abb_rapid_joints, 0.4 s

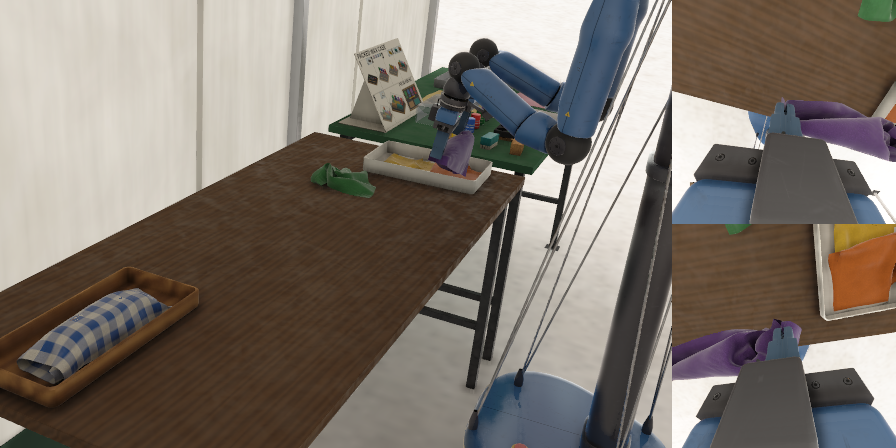R joints -11 -2 117 -2 -105 13, 439 -154 1017, 17 0 -99, -4 -100 -1, 2. L joints -22 0 116 -4 -106 25, 430 87 1020, 17 0 -99, 7 -100 1, 2. Torso joints 838. Base. Camera -43 1965 1632, 33 -86 -40, -92 -39 7
T_ROB_R: MoveAbsJ [-10.8,-2.1,117.0,-1.9,-105.4,12.5], vmax, fine, tool0;
T_ROB_R: g_MoveTo 2.4;
T_ROB_L: MoveAbsJ [-22.5,-0.4,115.6,-4.0,-106.1,25.4], vmax, fine, tool0;
T_ROB_L: g_MoveTo 2.3;
Set_torso [837.6];
Set_base [0.0,0.0,0.0];

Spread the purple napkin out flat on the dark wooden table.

T_ROB_R: g_MoveTo 4.1;
T_ROB_L: MoveAbsJ [-19.6,-1.5,116.7,-3.6,-106.0,22.6], vmax, fine, tool0;
T_ROB_L: g_MoveTo 5.4;
Set_base [0.0,-0.1,0.0];
